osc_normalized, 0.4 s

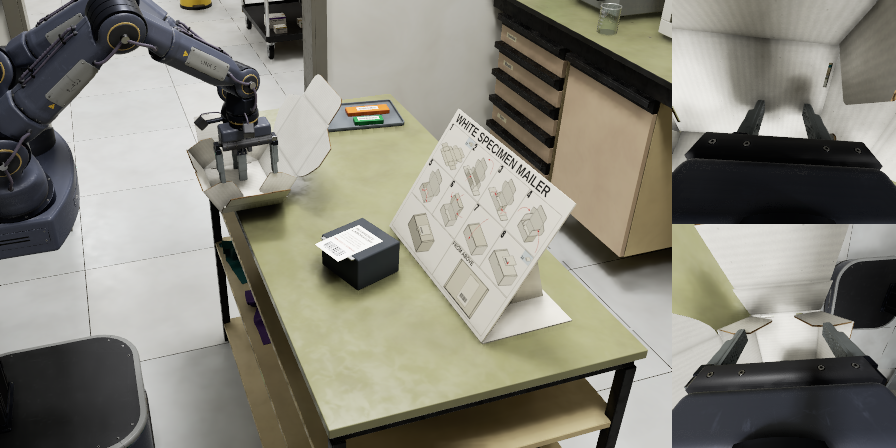R 555 -129 915, 3 0 -100, -100 -3 -3, 110. L 564 38 835, 0 0 -100, -2 100 0, 55. Base. Camera 286 -1653 1740, 25 81 -53, 95 -30 0

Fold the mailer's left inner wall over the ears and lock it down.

[-0.007, 0.002, -0.057, -0.003, 0.004, 0.002, -0.34, 0.003, 0.000, 0.149, 0.000, 0.000, 0.000, 0.01, 0.000, 0.000, 0.000]
